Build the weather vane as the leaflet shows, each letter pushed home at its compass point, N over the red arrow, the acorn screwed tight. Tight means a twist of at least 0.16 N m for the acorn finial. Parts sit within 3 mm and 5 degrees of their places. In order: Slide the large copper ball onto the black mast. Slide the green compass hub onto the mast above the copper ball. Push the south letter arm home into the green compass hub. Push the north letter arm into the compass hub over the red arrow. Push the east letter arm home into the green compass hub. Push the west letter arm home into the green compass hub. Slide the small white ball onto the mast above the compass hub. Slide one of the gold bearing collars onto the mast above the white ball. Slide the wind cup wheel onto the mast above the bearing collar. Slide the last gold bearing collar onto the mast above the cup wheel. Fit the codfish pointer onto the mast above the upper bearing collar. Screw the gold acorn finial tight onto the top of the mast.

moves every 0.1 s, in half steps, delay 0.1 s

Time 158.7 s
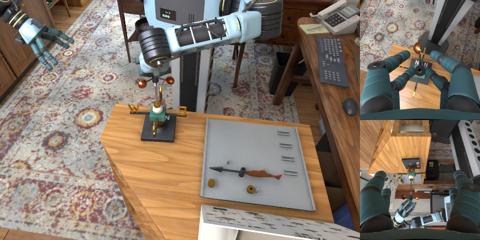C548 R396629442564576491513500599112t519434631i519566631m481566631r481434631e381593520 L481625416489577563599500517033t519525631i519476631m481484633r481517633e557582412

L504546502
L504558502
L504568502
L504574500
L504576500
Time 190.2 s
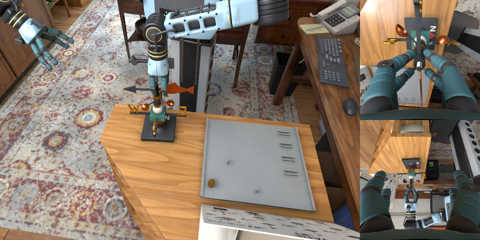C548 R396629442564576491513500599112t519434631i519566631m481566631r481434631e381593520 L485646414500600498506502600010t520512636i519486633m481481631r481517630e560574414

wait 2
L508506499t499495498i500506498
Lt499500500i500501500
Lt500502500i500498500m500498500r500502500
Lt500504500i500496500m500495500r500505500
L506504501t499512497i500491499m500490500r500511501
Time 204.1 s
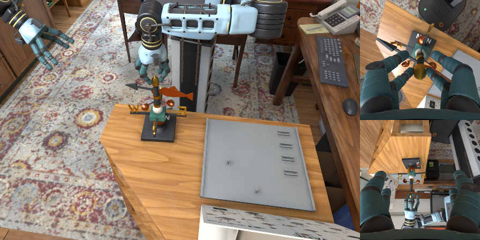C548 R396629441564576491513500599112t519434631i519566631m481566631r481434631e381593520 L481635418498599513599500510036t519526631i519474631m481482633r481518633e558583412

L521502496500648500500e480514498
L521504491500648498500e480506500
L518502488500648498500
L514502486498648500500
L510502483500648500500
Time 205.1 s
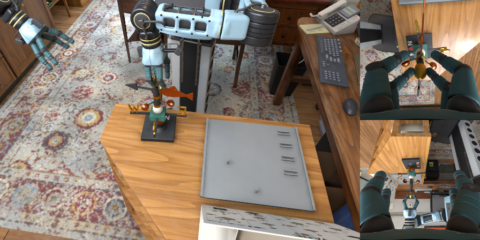C548 R396629441564576491513500599112t519434631i519566631m481566631r481434631e381593520 L485635413513599496470500404036t519526631i519474631m481483633r481519633e555587411

L488502486498646500500
L485502490498640500500
L485502494500628500500e508504499
L490502499500590500500
L494502499
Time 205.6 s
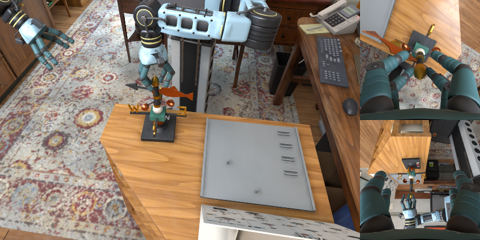C548 R396629441564576491513500599112t519434631i519566631m481566631r481434631e381593520 L482635410503599487402500481036t519526631i519474631m481482633r481518633e557588410

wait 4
Lm500506499r500495499
Lm500501500r500501500
Lt500501500i500499500m500498500r500502500
Lt500499500i500501500
Lt500498500i500503500
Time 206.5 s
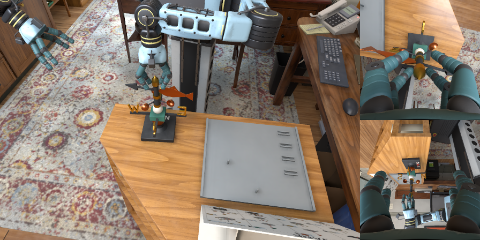C548 R396629441564576491513500599112t519434631i519566631m481566631r481434631e381593520 L481635410501599486400500494036t519526631i519474631m481479633r481519633e557588410

hold
L504502502t500498500i500502500
Lt500499500
L506502503500484500500
L510502503500454500500
L514502504500418500500m500498499r500503499
L517502508500388500500m500494499r500507499
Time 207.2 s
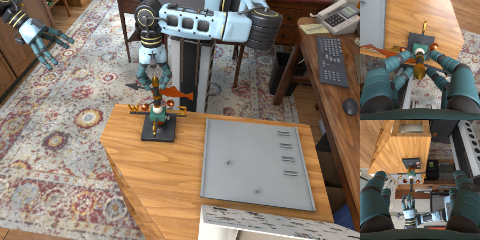C548 R396629441564576491513500599112t519434631i519566631m481566631r481434631e381593520 L482635410503599486402500481031t519524631i519476631m481479633r481520633e556588410

L519502512500370500500m500495499r500506499e488488503
L518502514500362500500t500501500i500499500m500497499r500503499e490488503
L516500516498358500500m500500499e492488503
L512500520498356500500e492490503
L507500521500356500500e494488503
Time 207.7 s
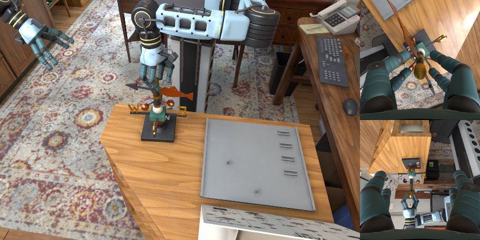C548 R396629441564576491513500599112t519434631i519566631m481566631r481434631e381593520 L485635412512599494456500410032t519524631i519476631m481475631r481525631e555587411

L504502521500356500500
L500502520500358500500
L496502520500356500500
L492500519500356500500e508492501
L490500517502356500500e508484503
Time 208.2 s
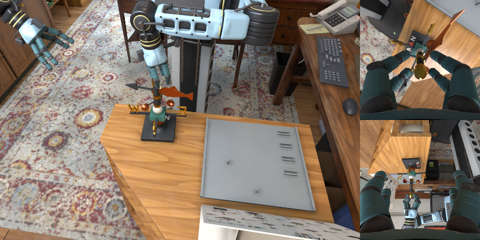C548 R396629441564576491513500599112t519434631i519566631m481566631r481434631e381593520 L485635416512599505543499410033t519525631i519475631m481475631r481525631e555586411

L486500512500358500500
L485502508500358502500
L483502504500356502500e516482504
L484502502500356502500e516482504
L484500498502356502500e515476506
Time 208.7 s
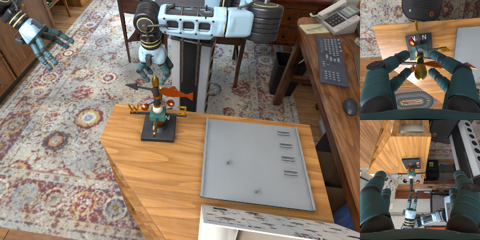C548 R396629441564576491513500599112t519434631i519566631m481566631r481434631e381593520 L481635419502599513599500489033t519525631i519475631m481475631r481525631e557584411

L485500494502358502500e511474507
L487500490500356502500
L490500487500356500500
L494500485500356500500
L496502481500356502500e504464513
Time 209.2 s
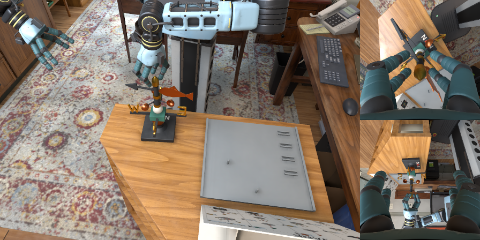C548 R396629441564576491513500599112t519434631i519566631m481566631r481434631e381593520 L477635417489599508562500578033t519525631i519475631m481475631r481525631e560579413

L500502482500358502500e500460516
L504502480500358502500e496458518
L508500483500356502500e492458519
L512500483500356502500e487458521
L516500488500360500500e483460522
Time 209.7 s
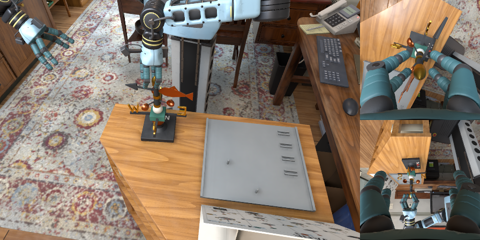C548 R396629441564576491513500599112t519434631i519566631m481566631r481434631e381593520 L477635413487599495467500594033t519525631i519475631m481475631r481525631e560571416

L517500490500366500500e481462522
L515500492500394500500
L511500495498434500500
L506502499
hold
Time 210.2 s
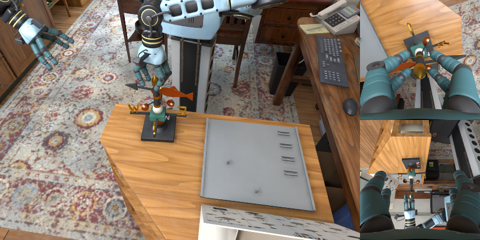C548 R396629441564576491513500599112t519434631i519566631m481566631r481434631e381593520 L480635410495599487407500536033t519525631i519475631m481475631r481525631e557565419

hold
hold
Lm500508500r500492500
Lm500509500r500491500
Lm500509500r500491500
Lm500510499r500490499
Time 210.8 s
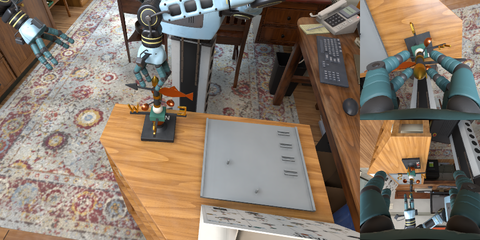C548 R396629441564576491513500599112t519434631i519566631m481566631r481434631e381593520 L480635410495599487406500535033t519525631i519475631m481480631r481520631e557564419

Lm500510498r500490498
Lm500511498r500489498
hold
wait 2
L500502504500530500500
L495502505500564500500
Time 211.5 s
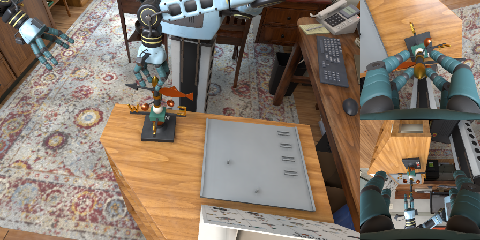C548 R396629441564576491513500599112t519434631i519566631m481566631r481434631e381593520 L480635410495599487406500535033t519525631i519475631m481482633r481517633e557564419

L491504509500600500500
L490504513500622500500e516532482
L492504517500636500500e514534482
L494502519500642500500e512534483
L498502520502644500500e510536483
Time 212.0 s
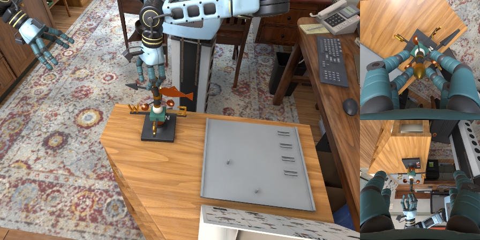C548 R396629441564576491513500599112t519434631i519566631m481566631r481434631e381593520 L477635412488599493455501589033t519525631i519475631m481482633r481517633e559570416

L500502520502644500500e506536485
L504502521502644502500e502536486
L508502519500642502500e497534488
L512502518500642502500e493532489
L514504516500644500500e487528490
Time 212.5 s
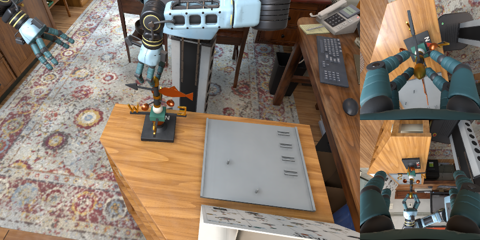C548 R396629441564576491513500599112t519434631i519566631m481566631r481434631e381593520 L477635416488599507552500586033t519525631i519475631m481482633r481517633e561577413

L516504514500644500500e485526492
L519502510500644500500e483522494
L521502507500644500500e480520496
L522502503500644498500e478514497
L520502498500644498500e478514497
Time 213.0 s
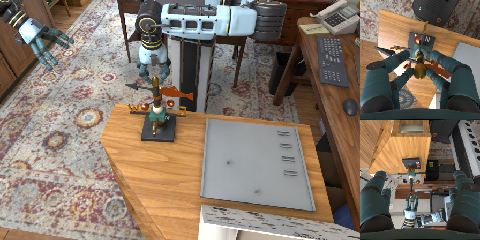C548 R396629441564576491513500599112t519434631i519566631m481566631r481434631e381593520 L481635418499599513600501502033t519525631i519475631m481483633r481518633e559583411

L519502494500644498500e482512498
L517502492500644500500e484512498
L516502488500644500500e486504500
L512502485500644500500e488504501
L510502485500644500500e490502501
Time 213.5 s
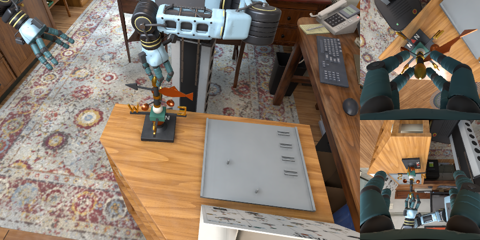C548 R396629441564576491513500599112t519434631i519566631m481566631r481434631e381593520 L485635416512599507546500411033t519525631i519475631m481483633r481518633e555586411

L506502483498644500500e492506499
L502502482498644500500e496502500
L498502484498644500500e498502500
L494502485498644500500e500500500
L490502487498644500500e504506499
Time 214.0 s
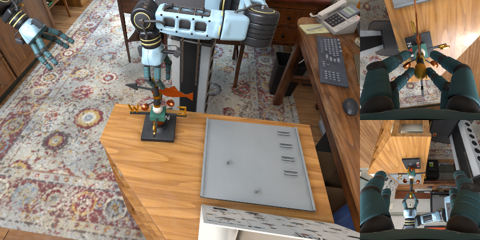C548 R396629441564576491513500599112t519434631i519566631m481566631r481434631e381593520 L485635412512599495458500409033t519525631i519475631m481483633r481518633e555587411

L487502488498644500500e508502499
L485502492498638500500
L487502494500624500500
L490502499500586500500
L496502500500548500500
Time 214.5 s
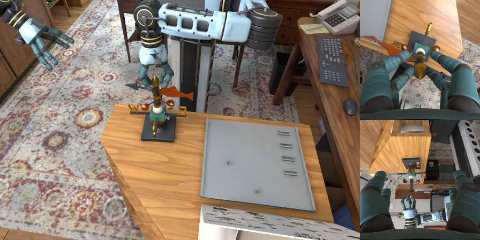C548 R396629441564576491513500599112t519434631i519566631m481566631r481434631e381593520 L482635410503599487402500481033t519525631i519475631m481483633r481518633e556588410

hold
hold
L502502502
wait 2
Lm500508498r500492498
Lm500503499r500497499
Lt500501500i500499500m500499500r500501500
Lt500504500i500496500m500497500r500503500
Lt500505500i500495500m500496499r500505499
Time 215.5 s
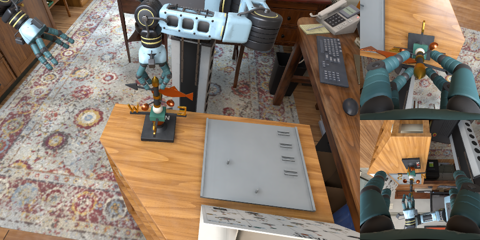C548 R396629441564576491513500599112t519434631i519566631m481566631r481434631e381593520 L481635410501599486400500495033t519525631i519475631m481481633r481518633e557589410

Lt500501500i500499500
Lt500498500i500502500m500493499r500507499
Li500502500m500493499r500507499
Lm500495499r500505499
Lm500498499r500502499
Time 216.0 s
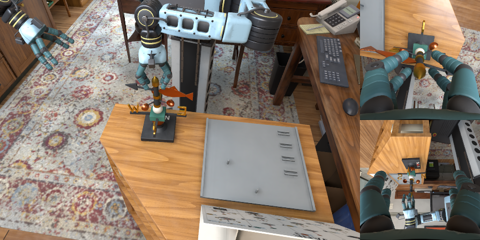C548 R396629441564576491513500599112t519434631i519566631m481566631r481434631e381593520 L481635410501599486400500495037t519527631i519473631m481474632r481526632e557589410

L504502500500494502500m500500499r500500499
L508502503500468502500
L512502503500434500500m500501500r500499500
L517502506500398500500e490488503
L517500510500374500500t500501500e485484504
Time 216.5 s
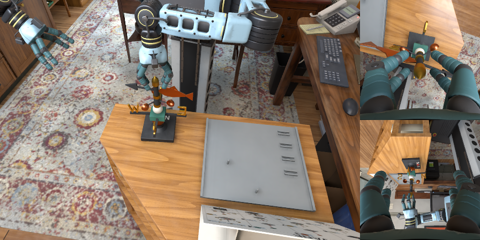C548 R396629441564576491513500599112t519434631i519566631m481566631r481434631e381593520 L482636410502599487402500480036t519526631i519474631m481473631r481527631e557589410

L518500514500360500500e485484504
L516500516500354500500e490490503
L512502520500354500500e490490503
L509502521500352500500
L506502521500352500500
